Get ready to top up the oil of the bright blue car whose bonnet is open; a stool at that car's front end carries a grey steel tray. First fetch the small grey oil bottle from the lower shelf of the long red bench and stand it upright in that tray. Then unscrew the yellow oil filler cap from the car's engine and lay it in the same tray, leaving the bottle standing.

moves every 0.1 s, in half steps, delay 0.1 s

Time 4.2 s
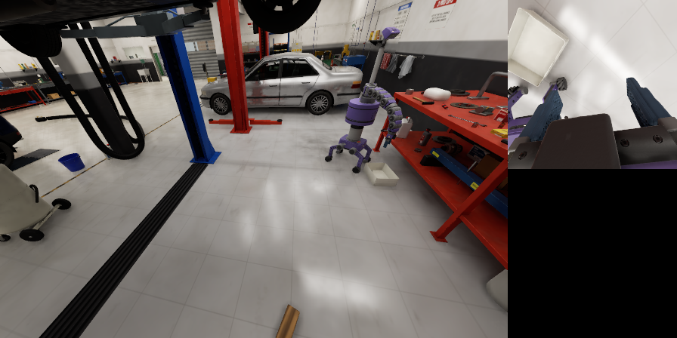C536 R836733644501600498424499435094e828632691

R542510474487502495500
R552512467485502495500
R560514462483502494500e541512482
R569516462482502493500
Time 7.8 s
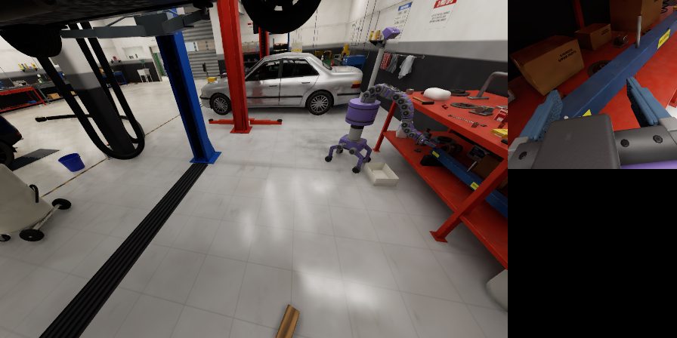C536 R957735636554519418416500445094e907670711

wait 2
R499494501
hold
R500494503
hold
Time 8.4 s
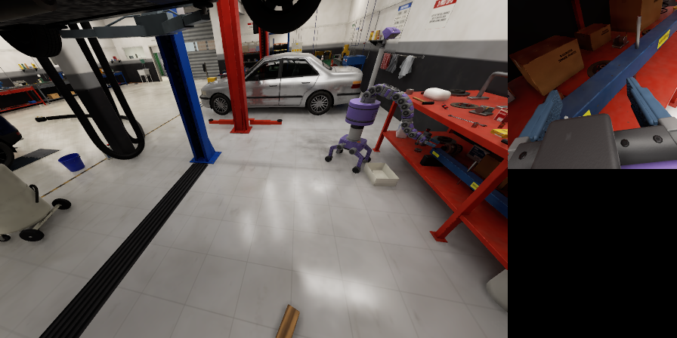C536 R957734636554519418416500445094e907669710

hold
hold
R504498504
R517498514500498500500
R536500529500494500500
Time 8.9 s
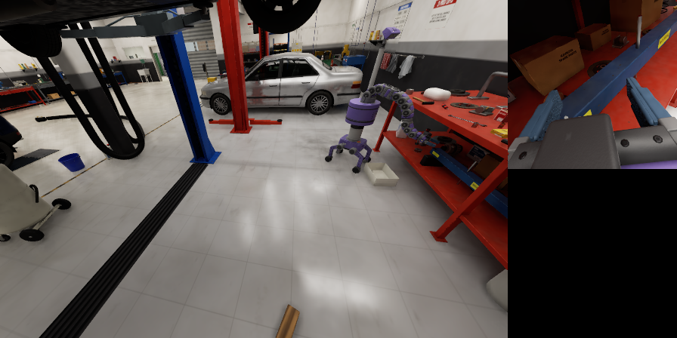C536 R959735638554520418417500445094e909669711

R558502546500488500500e538510528
R576506565501484501500
R593506583501482501500
R603508598500480500500
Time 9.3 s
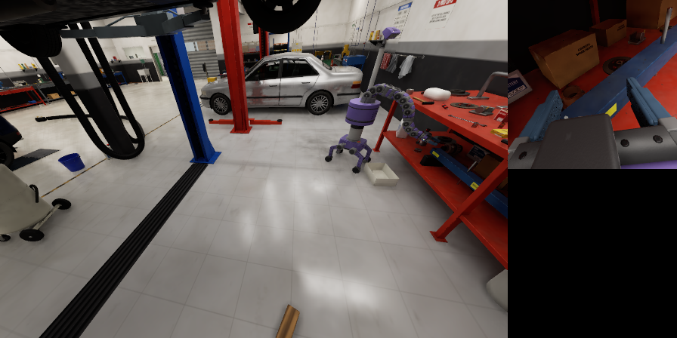C536 R975736650563520425423500436094e917670718

R614510618500476500500e567514566
R616510633501474501500e572508578
R617510645501474501500
R611512656501472501500
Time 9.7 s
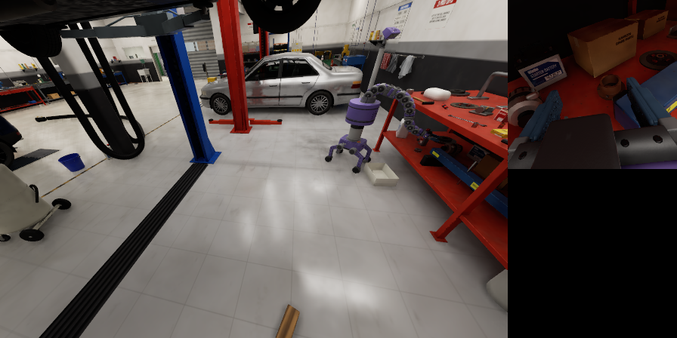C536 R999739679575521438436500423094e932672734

R604512663501472501500e559512588
R597510670501470501500e559510596
R584510671501472501500e550512593
R570510666501472501500e542510590
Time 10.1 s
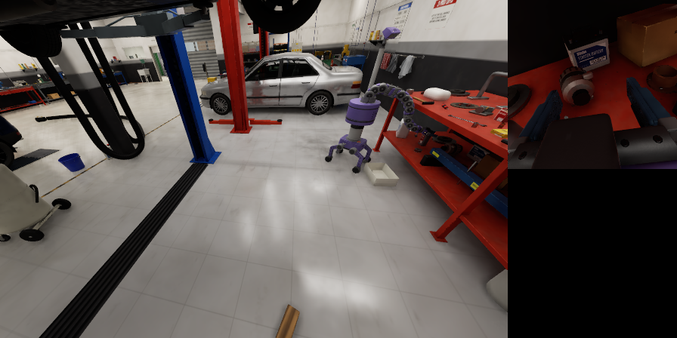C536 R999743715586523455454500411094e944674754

R559508657500474500500
R546506647500478500500
R534506628501480501500e521506568
R525506609501482501500e516508560
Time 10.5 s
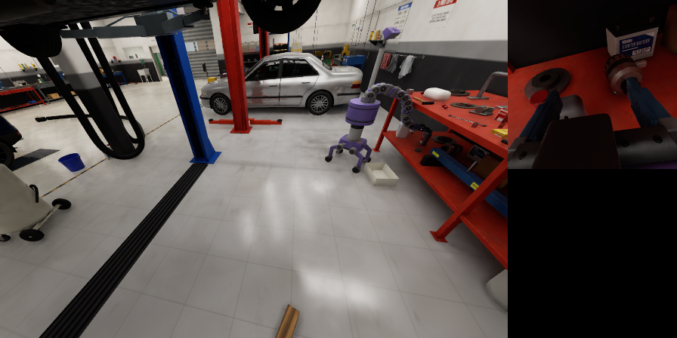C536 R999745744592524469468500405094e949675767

R517504587500486500500e510508548
R510502562500490500500e506508533
R505500537500494500500e504504521
R501498516
